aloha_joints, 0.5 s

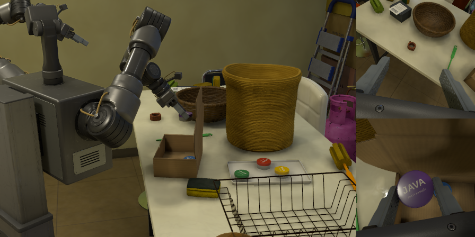R joints 135 -13 -127 107 -72 13 52, 534 -99 186, 47 -43 -77, -62 -78 7, 51. L joints 20 118 27 129 -60 18 -39, 424 402 420, 78 -17 -60, -21 -98 1, 78. Torso joints 720. Base. Camera -706 -1352 800, 65 68 -34, 72 -70 -2
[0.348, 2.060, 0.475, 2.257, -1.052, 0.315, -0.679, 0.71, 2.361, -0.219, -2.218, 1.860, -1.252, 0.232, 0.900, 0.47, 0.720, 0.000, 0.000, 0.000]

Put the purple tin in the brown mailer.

[0.349, 2.059, 0.475, 2.257, -1.053, 0.316, -0.679, 0.71, 2.231, -0.241, -2.269, 1.825, -1.255, 0.145, 1.058, 0.39, 0.720, 0.000, 0.000, 0.000]
